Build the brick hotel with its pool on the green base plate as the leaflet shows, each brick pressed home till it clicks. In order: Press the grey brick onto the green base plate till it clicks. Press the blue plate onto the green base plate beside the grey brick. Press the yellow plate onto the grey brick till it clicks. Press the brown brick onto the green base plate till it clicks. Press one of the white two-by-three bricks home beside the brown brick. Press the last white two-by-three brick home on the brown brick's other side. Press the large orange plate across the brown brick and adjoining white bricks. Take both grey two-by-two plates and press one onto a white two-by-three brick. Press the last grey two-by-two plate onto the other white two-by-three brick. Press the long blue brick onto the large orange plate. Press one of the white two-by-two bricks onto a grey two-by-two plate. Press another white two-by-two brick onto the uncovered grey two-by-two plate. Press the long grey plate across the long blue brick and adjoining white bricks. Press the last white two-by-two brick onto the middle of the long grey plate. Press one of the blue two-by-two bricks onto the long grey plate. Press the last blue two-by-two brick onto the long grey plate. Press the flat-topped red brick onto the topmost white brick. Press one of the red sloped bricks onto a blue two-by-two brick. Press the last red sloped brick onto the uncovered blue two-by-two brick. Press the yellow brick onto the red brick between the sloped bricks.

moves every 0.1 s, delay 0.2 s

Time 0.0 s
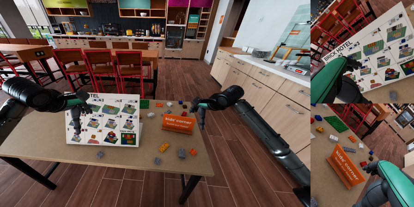C536 R555591349501600500486500599096t515488623i521606624m504606625r487607622l472604602e604581264 L426580330500600500515500401096t515512623i521394624m504394625r488393622l472396602e394579245 E492526

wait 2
Ri501500500r500489501l500498501
Ri502500500m501500500r500458494l502476507
Rm502500500r502436467l506446496
Rm502500500r503449447l507439468
Ri501500500r502476456l504462454
Rl502488463
Rl500500483
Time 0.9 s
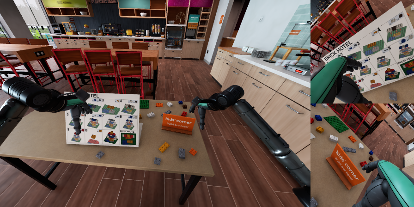C536 R555591349501600500487500599096t515488623i523606624m506606625r490540581l478542587e604581264 L426580330500600500515500401096t515512623i521394624m504394625r488393622l472396602e394579245 E492526

Ri500498501r500501495l501500494 Lm500501500r500501500
R498503497500496500500t500506501i500491501m500494500 Lt500494501i500506501m500506500r500506500l500504502
R496509494500490500500t500511501i500486501m500488500 Lt500489501i500511501m500512500r500512500l500509504
R494514491500485500500t500511501i500488500m500488500 Lt500488501i500512501m500512500r500512500l500508504
R494517489500483501500t500513500i500490499m500488500 Lt500487500i500512500m500512500r500512500
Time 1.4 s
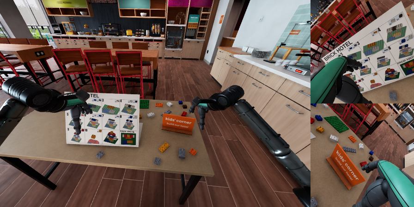C536 R555592349501600500485500599096t515489623i524602625m506605625r490540567l479539560e604581263 L426580330500600500515500401096t515511623i521396625m504395625r488395622l472397603e394579245 E492526

R493517488500482501500t500513500i500489500m500488500 Lt500488500i500511500m500512500r500512500l501505503
R493517489500482500500t500513500i500488500m500488500 Lt500496500i500499500m500503500r500506500l501507503
R493518489500482500500t500513500i500489500m500488500 Lt500488500i500505500m500504500r500506500l500510502
R493518489500482501500t500505500i500495500m500495500 Lt500498500i500503500m500503500r500502500l500502501
R493517489500482501500t500503500i500497500m500495500 Lt500497500i500503500m500505500r500503500l500503500
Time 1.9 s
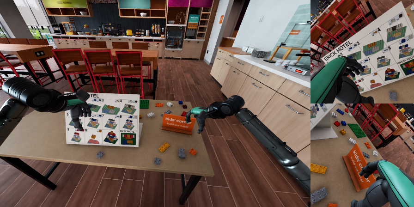C536 R551601343501600500453500588056t515511624i524580625m506583625r490540566l479539559e608581256 L426580330500600500515500401066t515493624i521411626m504413625r488414622l473410609e394579245 E492526

R493517489500482500500t500503500m500496500 Lm500501500l500503500
R492518489500482500500t500501500m500499500 Lt501486498i500507499m500503499l500505500
R492517489500482501500t500509499i500495499m500496499r500500498l500500499 Lt500499500i500502500m500501500r500501500l499496499
R493517489500482501500t500501500i500499500m500499500r500499500l500501500 Lt500495500i500502500m500503500l499497498
R493517489500482500500t500506499i500497500m500496499r500500499 Lt499507500m500500501l499497499
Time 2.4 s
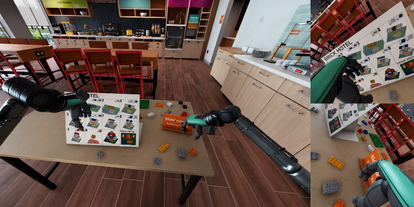C536 R547611337501600500426500568044t515517624i523575625m506577625r490540566l479539559e609582253 L426580330500600500515500401049t516482624i521418625m504418625r488417622l473419611e394579245 E492526

R493518489500482500500t500498500i500502500m500501500r500500501l500500501 Lt500505500l500500499
R493517489500482500500i500502500 Lm500499500l499498498
R493517489500482500500 Ll499497498
R493517489500482500500
R493516490499484500500
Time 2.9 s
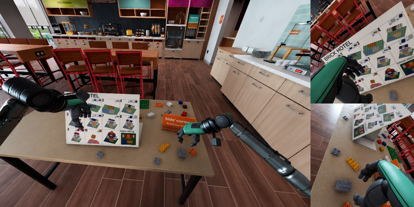C536 R543620331500600500408500540040t515520624i524575625m506575625r490540566l478539560e608583253 L426580330500600500515500401055t515488624i521418626m504418626r488418622l473417611e394579245 E492526

R494513492499487500500
R496508494500491500500
hold
hold
hold
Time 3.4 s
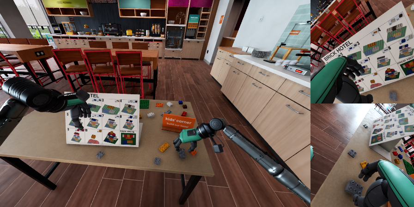C536 R541626327500600500402500518041t515519624i524575625m506575625r490540566l478539560e606585254 L426580330500600500515500401055t515488624i521418626m504418625r488418622l472415609e394579245 E492526

R500509502
R500517503500499500500
R500520502
R501517501
R501514500
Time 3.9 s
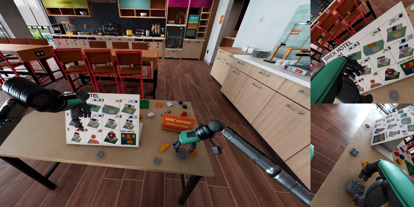C536 R540630328500600500401500517041t515519624i524575625m506575625r490540566l478539560e605586255 L426580330500600500515500401055t515488624i521418626m504418625r488418622l472415609e394579245 E492526

R500509500
R500504500
hold
hold
R500497500t500499500
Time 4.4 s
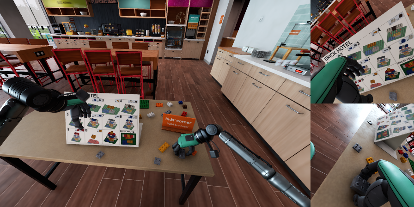C536 R540636328500600500401500516041t515519624i524575625m506575625r490540566l478539560e604587254 L426580330500600500515500401055t515488624i521418626m504418625r488418622l472415609e394579245 E492526

R499494501t500502500i500498500m500498500
Rt500504500i500496500m500496500
Ri500496500
Rt500504500i500496500m500496500
Ri500496500m500496500
